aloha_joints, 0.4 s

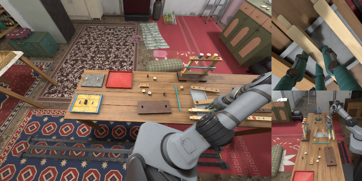R joints 43 -7 58 99 -7 26 -148, 486 -338 41, 0 -1 -100, -96 -28 0, 33. Torso joints 836. Base. Camera 5 190 855, 49 17 -86, 32 -95 0
[0.751, -0.118, 1.007, 1.735, -0.128, 0.451, -2.589, 0.26, 0.836, 0.000, 0.000, 0.000]

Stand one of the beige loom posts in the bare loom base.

[0.754, -0.123, 0.914, 1.762, -0.146, 0.532, -2.611, 0.19, 0.836, 0.000, 0.000, 0.000]
